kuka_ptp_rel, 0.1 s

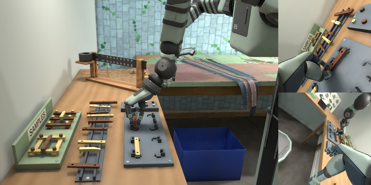R joints 104 77 46 131 31 2 -115, 328 -208 68, -1 0 -100, 36 93 -1, 81, tips 13 -10 103, 18 89 104, 3 90 105, -11 90 102. L joints 114 -19 18 109 35 24 33, 474 111 29, -1 15 -99, -99 -11 -1, 2, tips 13 -27 105, 14 -47 106, 6 -37 57, -9 -35 51. Torso joints 818. Base. Camera 440 859 399, 3 -94 -34, -100 -3 1

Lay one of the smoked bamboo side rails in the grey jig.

L: PTP_REL {A1 -0.23, A2 0.00, A3 -0.11, A4 -0.19, A5 -0.05, A6 0.05, A7 -0.06}
L: GRIP(0.0)
